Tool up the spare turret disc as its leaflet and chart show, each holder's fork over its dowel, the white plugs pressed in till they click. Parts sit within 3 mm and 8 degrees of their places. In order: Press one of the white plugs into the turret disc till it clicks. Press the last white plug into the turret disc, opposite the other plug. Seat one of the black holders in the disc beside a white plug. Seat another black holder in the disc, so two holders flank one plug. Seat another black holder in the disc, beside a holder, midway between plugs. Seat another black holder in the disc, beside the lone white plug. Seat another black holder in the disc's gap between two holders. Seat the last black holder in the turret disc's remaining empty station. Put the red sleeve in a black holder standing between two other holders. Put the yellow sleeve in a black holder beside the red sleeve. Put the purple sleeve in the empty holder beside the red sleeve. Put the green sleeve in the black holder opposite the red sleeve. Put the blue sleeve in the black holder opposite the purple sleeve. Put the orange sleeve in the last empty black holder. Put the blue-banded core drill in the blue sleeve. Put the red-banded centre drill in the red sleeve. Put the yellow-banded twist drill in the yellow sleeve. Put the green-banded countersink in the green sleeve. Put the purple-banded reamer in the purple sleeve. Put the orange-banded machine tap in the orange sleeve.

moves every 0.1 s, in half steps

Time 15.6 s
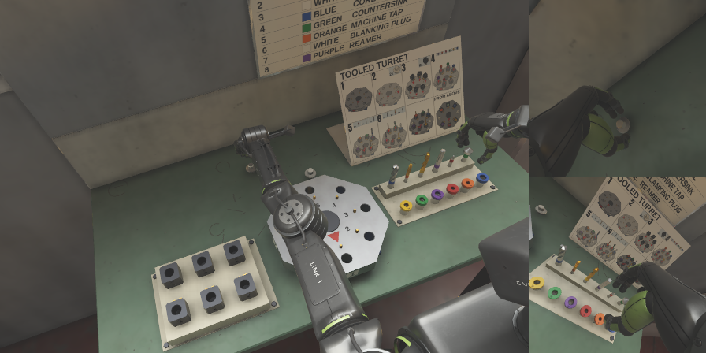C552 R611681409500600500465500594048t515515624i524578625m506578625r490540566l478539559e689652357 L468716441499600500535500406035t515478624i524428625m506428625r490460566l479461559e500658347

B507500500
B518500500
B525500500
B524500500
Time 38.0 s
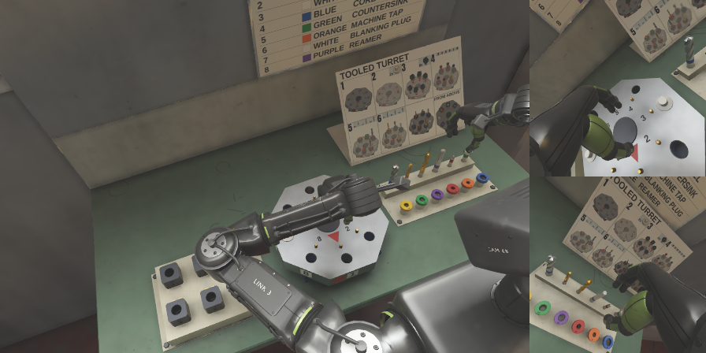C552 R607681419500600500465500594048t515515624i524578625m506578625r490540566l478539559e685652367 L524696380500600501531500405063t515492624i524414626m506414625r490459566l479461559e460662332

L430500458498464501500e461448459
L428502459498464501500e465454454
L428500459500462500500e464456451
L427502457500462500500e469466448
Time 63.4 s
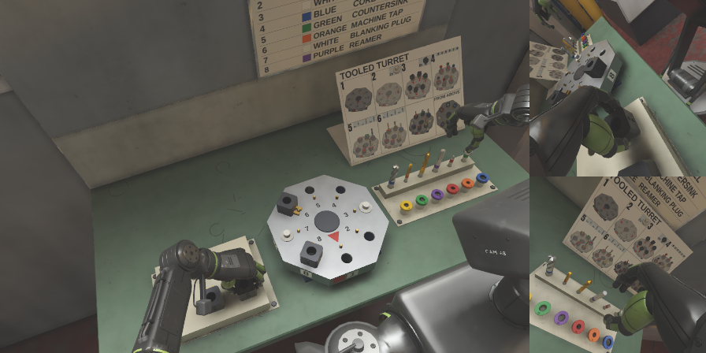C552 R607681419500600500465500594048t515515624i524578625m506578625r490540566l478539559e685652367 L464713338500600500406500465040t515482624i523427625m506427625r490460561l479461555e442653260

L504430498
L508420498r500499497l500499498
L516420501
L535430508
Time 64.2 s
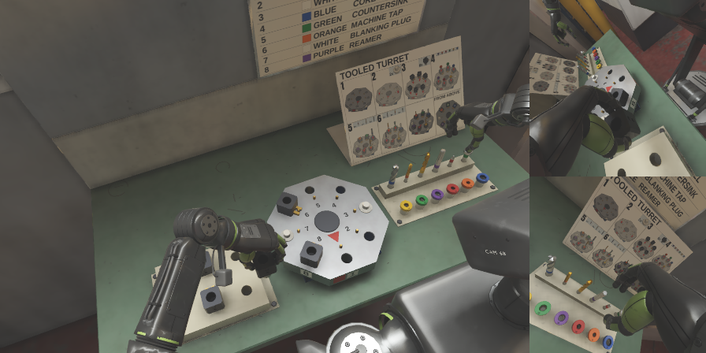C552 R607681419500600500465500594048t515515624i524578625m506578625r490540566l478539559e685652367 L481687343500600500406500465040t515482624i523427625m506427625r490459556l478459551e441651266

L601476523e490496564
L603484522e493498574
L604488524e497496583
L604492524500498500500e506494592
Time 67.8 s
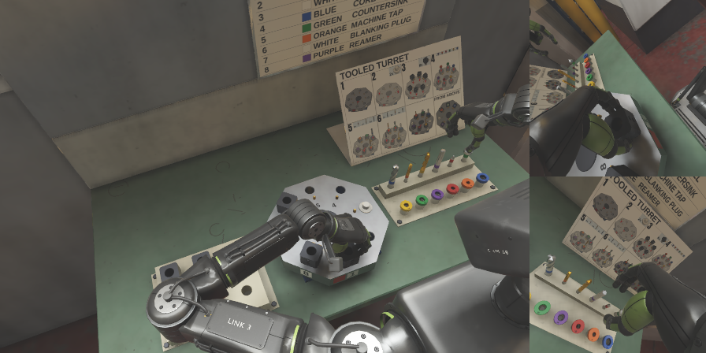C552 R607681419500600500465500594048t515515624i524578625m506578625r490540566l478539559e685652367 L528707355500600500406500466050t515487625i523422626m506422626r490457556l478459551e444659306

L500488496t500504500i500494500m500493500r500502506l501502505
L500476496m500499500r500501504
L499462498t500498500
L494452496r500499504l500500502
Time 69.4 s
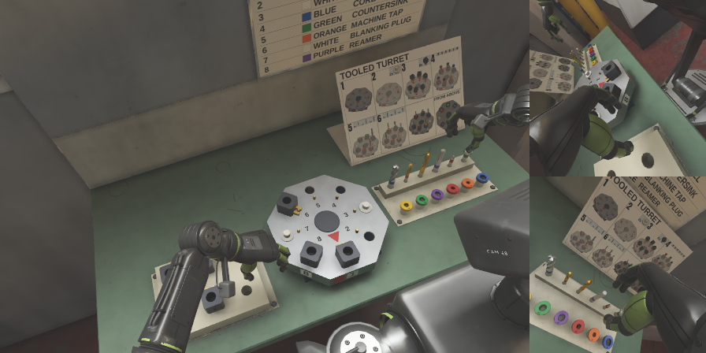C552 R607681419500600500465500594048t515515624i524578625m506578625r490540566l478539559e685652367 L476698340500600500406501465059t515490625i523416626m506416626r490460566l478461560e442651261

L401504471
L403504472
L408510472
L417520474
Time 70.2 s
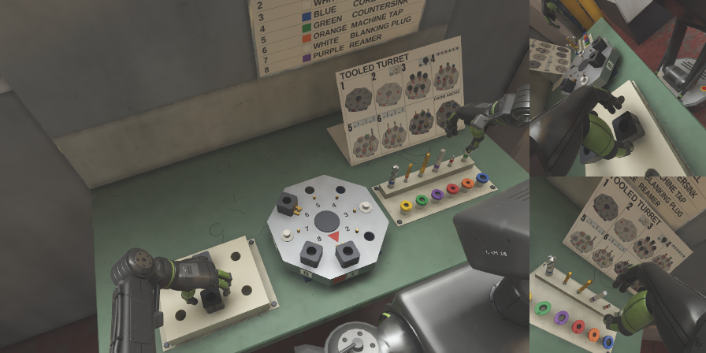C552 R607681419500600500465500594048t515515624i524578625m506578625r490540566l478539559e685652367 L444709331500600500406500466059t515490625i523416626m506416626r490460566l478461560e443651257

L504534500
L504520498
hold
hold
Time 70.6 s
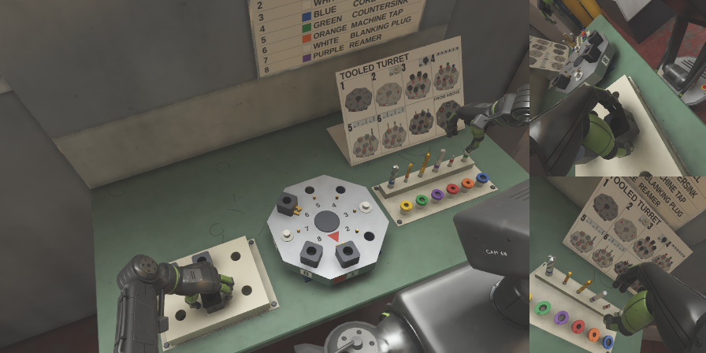C552 R607681419500600500465500594048t515515624i524578625m506578625r490540566l478539559e685652367 L444714331501600500406501465059t515490625i523416626m506416626r490460566l478461560e443652257

hold
L502498499
hold
hold
L502498499
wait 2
Lt500496500i500504500m500506500
L504498498
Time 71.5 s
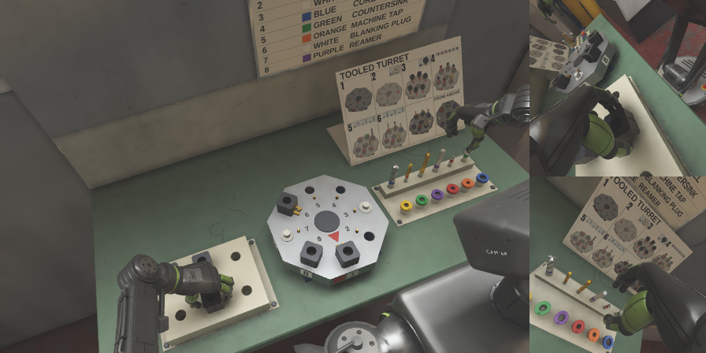C552 R607681419500600500465500594048t515515624i524578625m506578625r490540566l478539559e685652367 L444714331500600500406500465055t515489625i523418626m506419626r490460566l478461560e443652258

Lt500496500i501504500m500506500
Lt500496500i501505500m500506500
Lt500496500i500505500m500506500
Lt500496500i500505500m500506500
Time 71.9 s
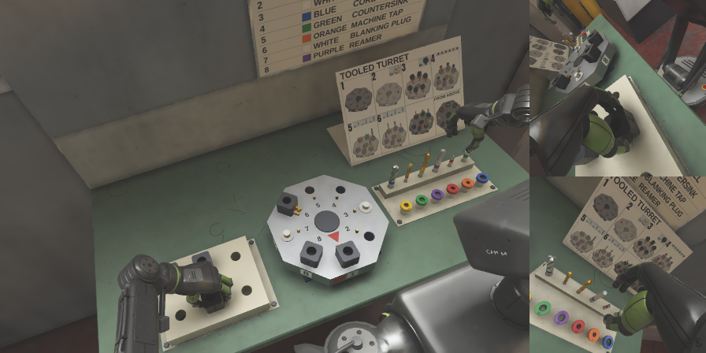C552 R607681419500600500465500594048t515515624i524578625m506578625r490540566l478539559e685652367 L445714331500600500406500465045t515485625i524424626m506425626r490460566l478461560e443652258

Lt500496500i500506500m500501500
Lt500501500i500506500m500501499
Li500503500
Lt500489498i499505499m500508498l501500499
Lt501477495i499511497m500513496r500500497l501500497
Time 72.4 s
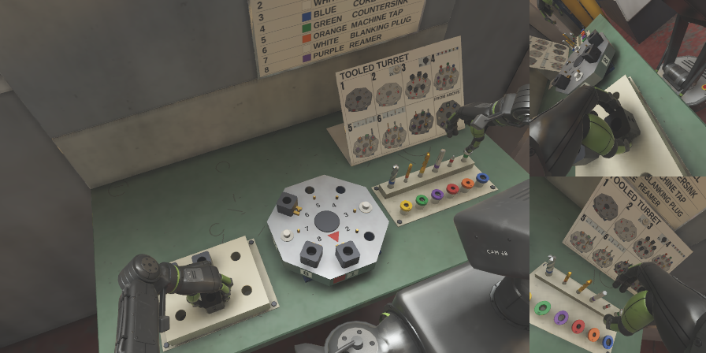C552 R607681419500600500465500594048t515515624i524578625m506578625r490540566l478539559e685652367 L445714331500600500406500465042t515484624i524427626m506427626r490460566l479461559e443652258

Lt502469492i498515496m500516495
L499496498
L501486497i498516496m499516494r500500497l501499497
L501470497
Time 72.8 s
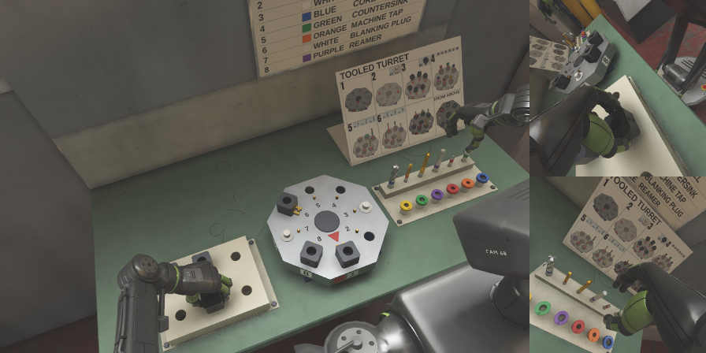C552 R607681419500600500465500594048t515515624i524578625m506578625r490540566l478539559e685652367 L444713331501600500406500465040t515483624i524427625m506427625r491460562l479461556e443652257

L502446499r500500497
L504424500501500502500m500516495r499500497l500500498
L511418504501498502500
L520426515500492500500i499515496r500499497l500500498
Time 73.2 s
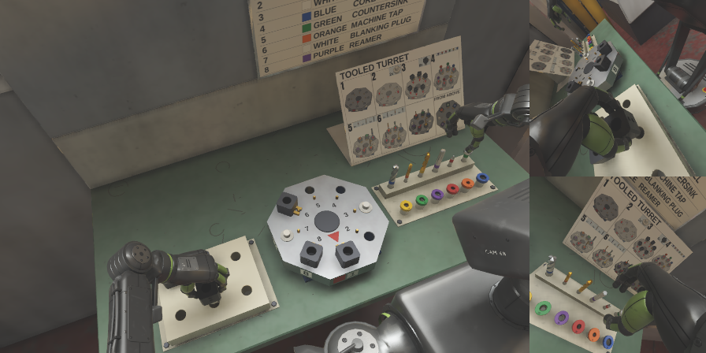C552 R607681418500600500465500594048t515515624i524578625m506578625r490540566l478539559e685652367 L446699332500600500407500463040t515483624i524428625m506428626r490460559l479460553e443650256

L537442531500482500500
L551456543500474500500
L556470544500468500500t502470492r499499499l500499499
L553480542500464500500
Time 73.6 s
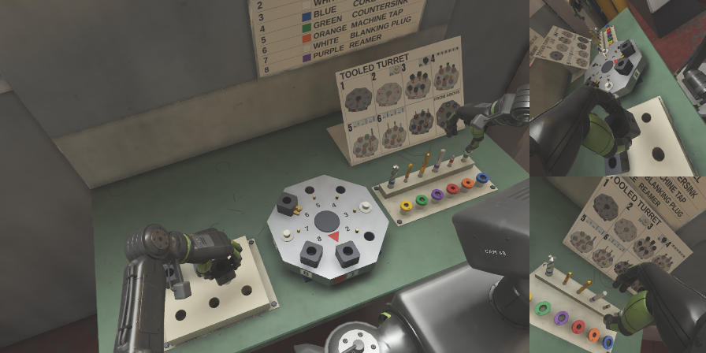C552 R607681419500600500465500594048t515515624i524578625m506578625r490540566l478539559e685652367 L456692341500600500417500445040t515483624i524428625m506428626r490459557l479460552e443650258

L548486537500462500500
L545490534502460499500r500498499l500499499
L543492535502460499500
L543494535500462500500
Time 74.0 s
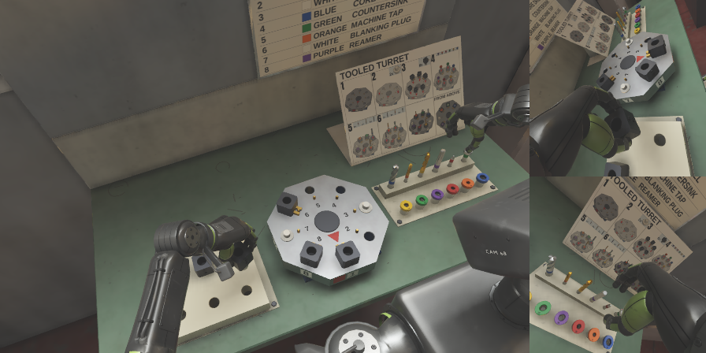C552 R607681419500600500465500594048t515515624i524578625m506578625r490540566l478539559e685652367 L465691350500600500437500423040t515483624i524428625m506428626r490457556l478458551e442650259

L544494537501462502500
L546492536501462502500e492500526
Re501496502 L545492534502462499500e492496530
L545492534502460499500e491498537
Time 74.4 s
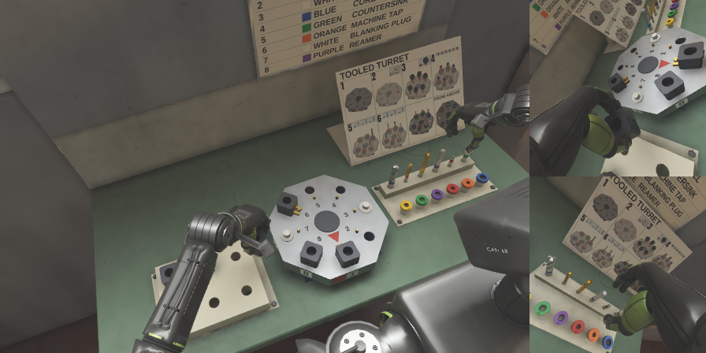C552 R607681419500600500465500594048t515515624i524578625m506578625r490540566l478539559e685652367 L474691358500600500461500408040t515483624i524428625m506428626r490457556l478458551e441651264

L543492535500460500500e490502549
L543492535500462500500e490502560
L543494535500462500500e494500567
L543492535500460500500
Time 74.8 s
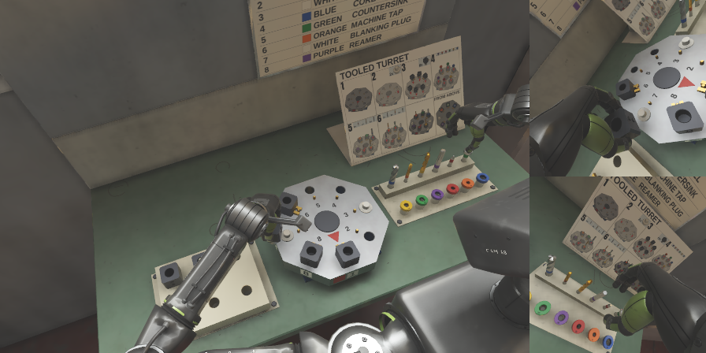C552 R607681419500600500465500594048t515515624i524578625m506578625r490540566l478539559e685652367 L484691367500600500490500401040t515483624i524428625m506428626r490457556l478458551e439651277

L543492535500460500500
L543492535502462499500
L543492535503462501500
L545492534501462502500
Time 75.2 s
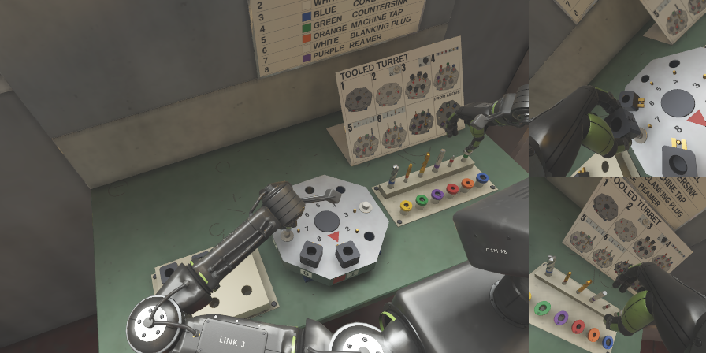C552 R607681419500600500465500594048t515515624i524578625m506578625r490540566l478539559e685652367 L493690375500600501519501402040t515483624i524428625m506428626r490457556l478458551e441651296

L545494534500462500500
L543494535500460500500
L541492536500460500500
L543492535500462500500e547492591
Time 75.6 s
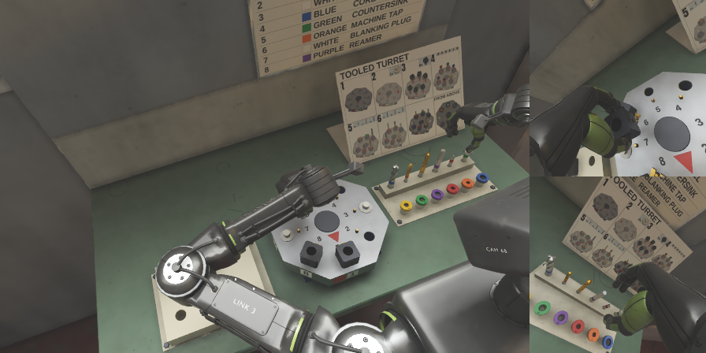C552 R607681419500600500465500594048t515515624i524578625m506578625r490540566l478539559e685652367 L502690384500600500547500412040t515483624i524428625m506428626r490457556l478458551e448651317

L542494533500462500500e555488585
L542494533500462500500e559478579
L542492533500462500500e562462571
L542492533500462500500e562452562
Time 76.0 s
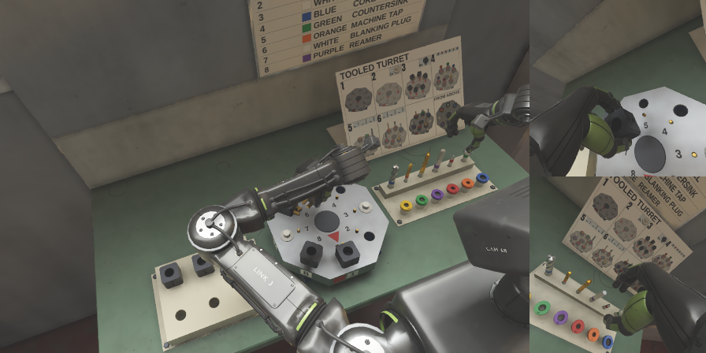C552 R607681419500600500465500594048t515515624i524578625m506578625r490540566l478539559e685652366 L512690392500600500571500429040t515483624i524428625m506428626r490457556l478458551e461646335

L543492535500462500500e572450559
L545492539501462502500e579452556
L552494544501464502500e591450553
L559498550502468499500e597460547
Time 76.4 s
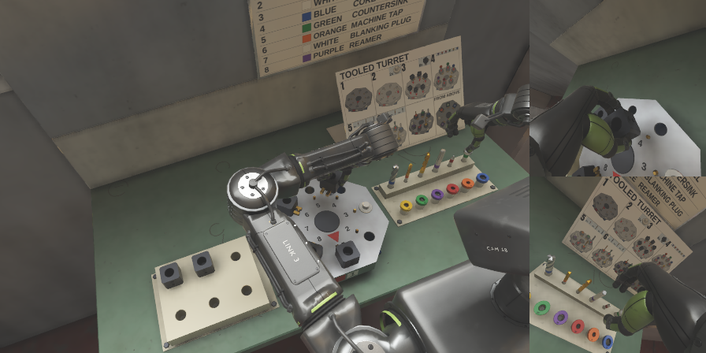C552 R607681419500600500465500594048t515515624i524578625m506578625r490540566l478539559e685652366 L523690402500600500588500452040t515483624i524428625m506428626r490457556l478458551e479636347

L551506543502480499500e579490538
L536516530500490500500e554510526
L515518513e526514514
L501514502e510512507
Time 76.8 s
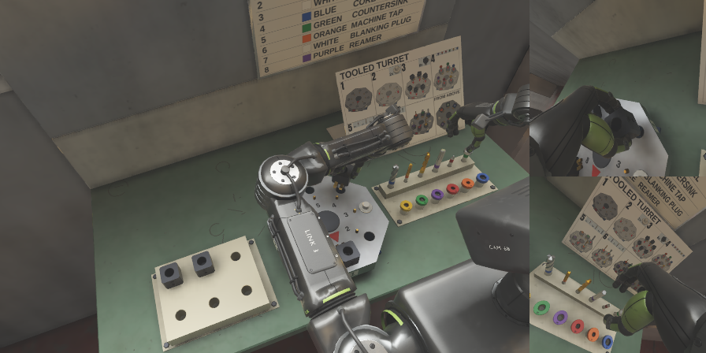C552 R607681419500600500465500594048t515515624i524578625m506578625r490540566l478539559e685652367 L530694408500600500591500459040t515483624i524428625m506428626r490457556l478458551e491636353

L498506496502500499500e504508503
Le503502501
L500492496
hold
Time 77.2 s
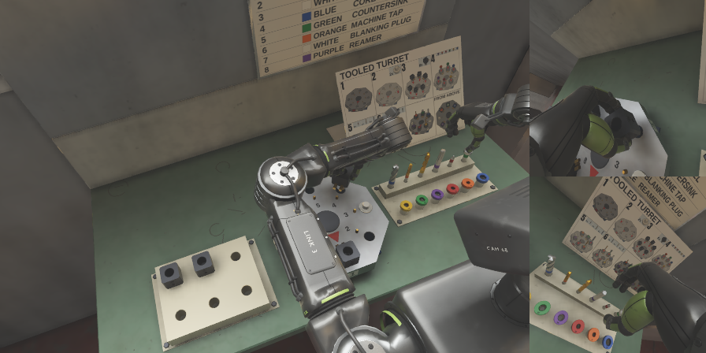C552 R607681419500600500465500594048t515515624i524578625m506578625r490540566l478539559e685652367 L530695408500600500591500459040t515483624i524428625m506428626r490457556l478458551e491636354

Lt503470492i498514497m499517494
hold
hold
L496492495
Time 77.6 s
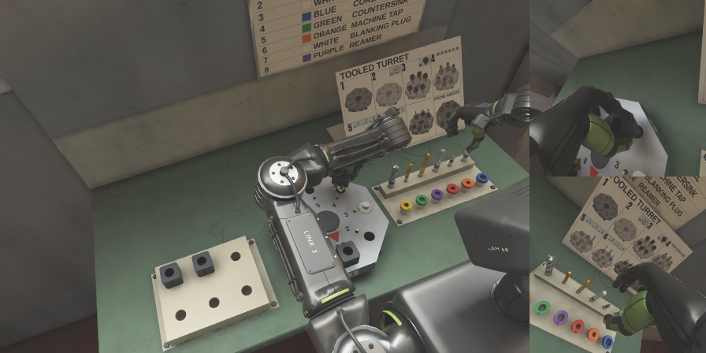C552 R607681419500600500465500594048t515515624i524578625m506578625r490540566l478539559e685652367 L530695408500600500591500459040t516483625i524428626m506428626r490457556l478458551e491636354

L496492495
hold
L498494496
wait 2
L501498497500502500500
L504504498
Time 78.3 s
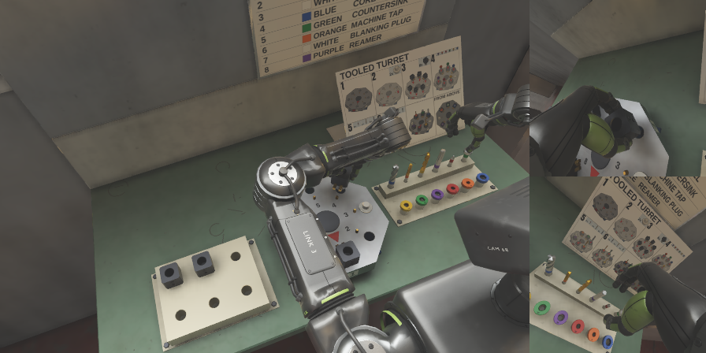C552 R607681419500600500465500594048t515515624i524578625m506578625r490540566l478539559e685652367 L529696408500600500591500458040t516483625i524428626m506428626r490457556l478458551e491637353

L504510498500502500500
L501514497
L498520496
L498526496t501470492m500516494
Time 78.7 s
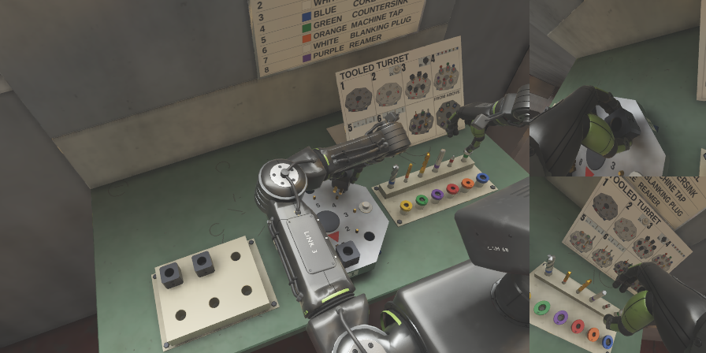C552 R607681419500600500465500594048t515515624i524578625m506578625r490540566l478539559e685652367 L530700408500600500590500457040t516483625i524428626m506428626r490457556l478458551e491639354

L498526496
L498520496
L500514496
L501506497
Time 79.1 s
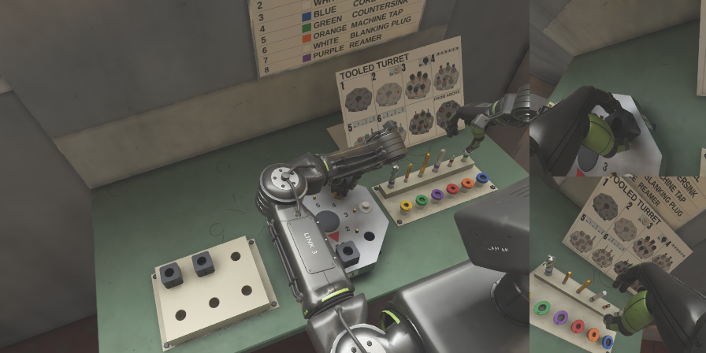C552 R607681419500600500465500594048t515515624i524578625m506578625r490540566l478539559e685652367 L530706408500600500590500457040t516483625i524428626m506428626r490457556l478458551e491643355

L499502498
hold
L498496496
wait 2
L498498496t500480496i499509498m500511496
Lt500495500i500502500m500503500
Lt500502500i500498500m500499500
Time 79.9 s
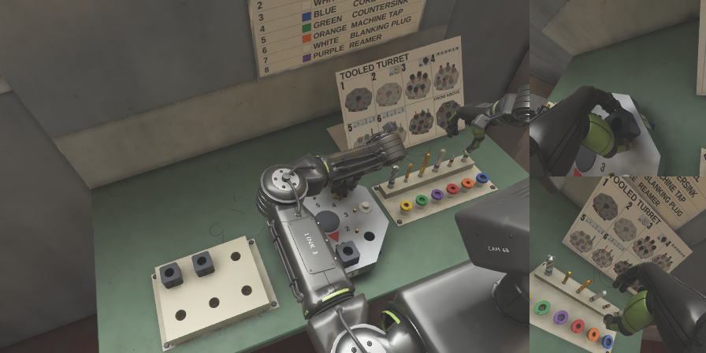C552 R607681419500600500465500594048t515515624i524578625m506578625r490540566l478539559e685652367 L530707408500600500590500457042t516484625i524427626m506427626r490457556l478458551e491644355

Lt500503500i500496500m500496500
Lt500505500i500493500m500492500r500501501l500500501
L498496496t499509499i500489499m500488499r500502504l500501504
L498486496t499505500i500492500m500492500r500501503l500501503e502488499
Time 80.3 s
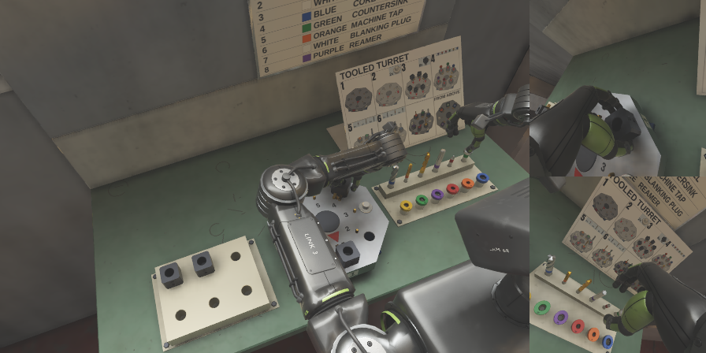C552 R607681419500600500465500594048t515515624i524578625m506578625r490540566l478539559e685652367 L530707408500600500590500457058t515491624i524418625m506418626r490458558l478459553e491643355

L498474496t500502500r500502506l501502505e501478497
L498456496t500499500r500501504l500500503
L493444494t500498500r500500504l500500503
L475448485500498500500r500500503l500500502
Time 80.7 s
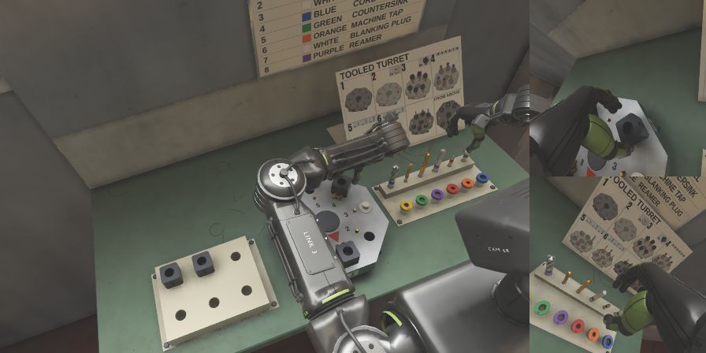C552 R607681419500600500465500594048t515515624i524578625m506578625r490540566l478539559e685652367 L529697408500600500591500458060t515491624i524416626m506416626r490459563l478460557e490638354

L454460473500496500500
L429476460500492500500r500500502e437478465
L411490451500488500500r500500502l501500501e435462455
L403498448500482500500e441450448
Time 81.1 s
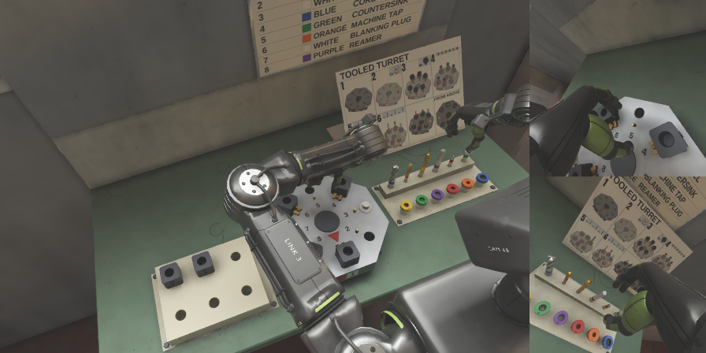C552 R607681419500600500465500594048t515515624i524578625m506578625r490540566l478539559e685652367 L512693399500600501593500464060t515490624i524416626m506416626r490459566l479460559e478632346

L405502447500480500500e441470448
L407504446500478500500l500501501e438492447
L403504448498478501500e439502445
L403504448498478501500e438506438
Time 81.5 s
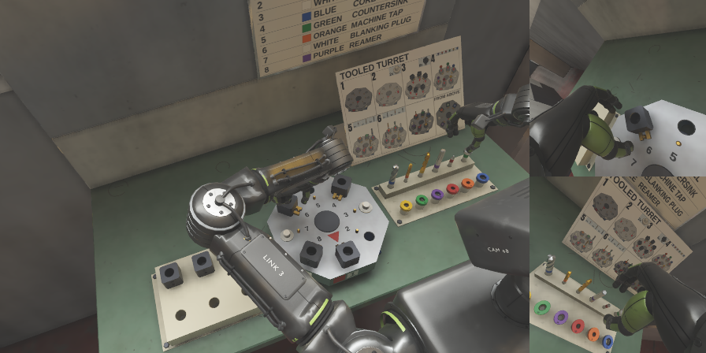C552 R607681419500600500465500594048t515515624i524578625m506578625r490540566l478539559e685652366 L491695388500600500598500480060t515490624i524416626m506416626r490459566l479461560e464628333

L403504448500478500500e444506436
L405504447500478500500
L405504447498478501500
L405504447500478500500
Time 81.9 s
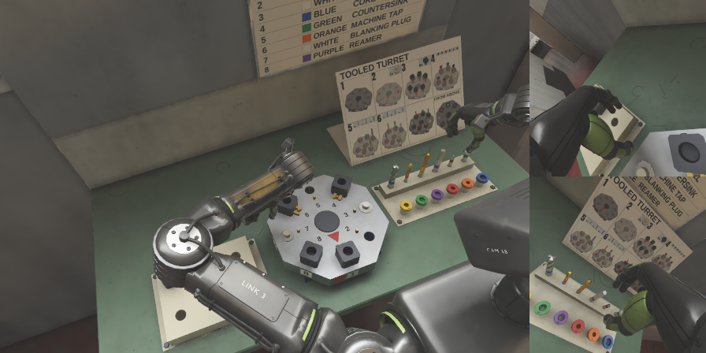C552 R607681419500600500465500594048t515515624i524578625m506578625r490540566l478539559e685652366 L470696376500600500600500497060t515490624i524416626m506416626r490459566l479461560e452630318

L405504447500476500500e463510429
L403504448500476500500
L403504448498478501500
L405504447498478501500
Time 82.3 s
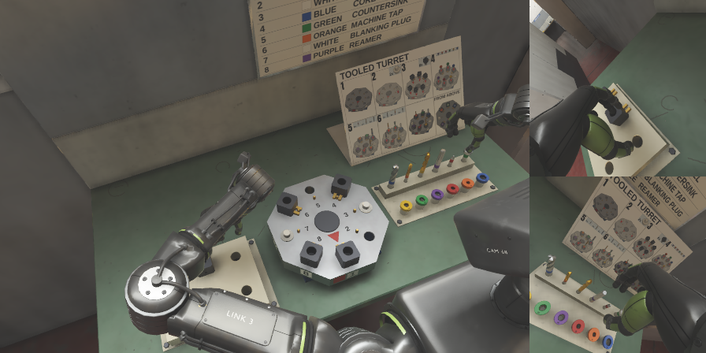C552 R607681419500600500465500594048t515515624i524578625m506578625r490540566l478539559e685652366 L449697365501600500599499515060t515490624i524416626m506416626r490459566l479461560e444633302

L406502449501478502500
L406504449501478502500
L407506448500480500500
L410510449500484500500
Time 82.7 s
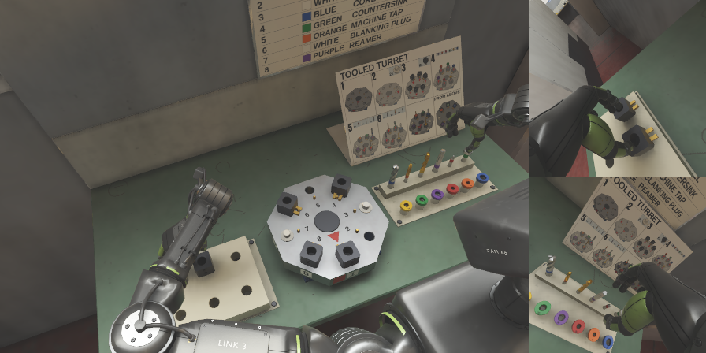C552 R607681419500600500465500594048t515515624i524578625m506578625r490540566l478539559e685652367 L428699354501600500595499530060t515490624i524416626m506416626r490459566l479461560e441639288

L416518453501488502500
L436530466501492502500
L459542477
L482548489e500504504
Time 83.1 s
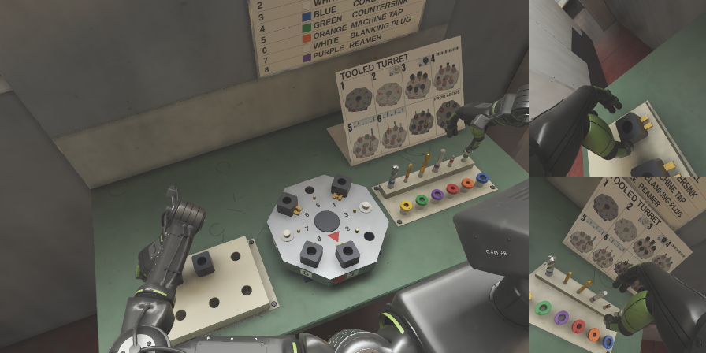C552 R607681419500600500465500594048t515515624i524578625m506578625r490540566l478539559e685652367 L415707347501600500594499535060t515490624i524416626m506416626r490459566l479461560e440643280

L498548496e500502509
L504534500
L504522498500498500500
L501508497
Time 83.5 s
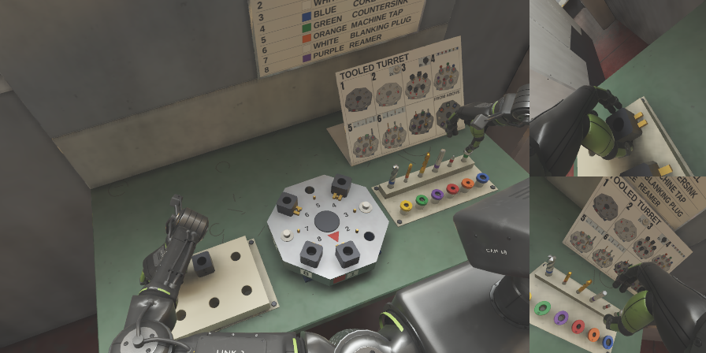C552 R607681419500600500465500594048t515515624i524578625m506578625r490540566l478539559e685652367 L415714347500600500594500535060t515490624i524416626m506416626r490459566l479461560e440644282

hold
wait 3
L502498499
L504498500
hold
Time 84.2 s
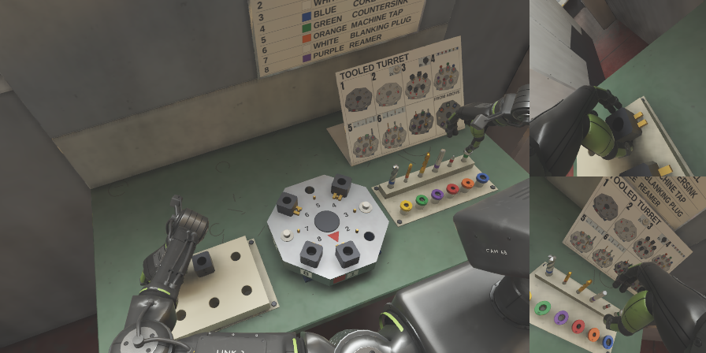C552 R607681419500600500465500594048t515515624i524578625m506578625r490540566l478539559e685652367 L415714347500600500594500535060t515490624i524416626m506416626r490459566l479461560e440644282

hold
hold
L503498501500502500500t500496500i500504500m500504500
L504498505
Lt500499500i500499500m500501500
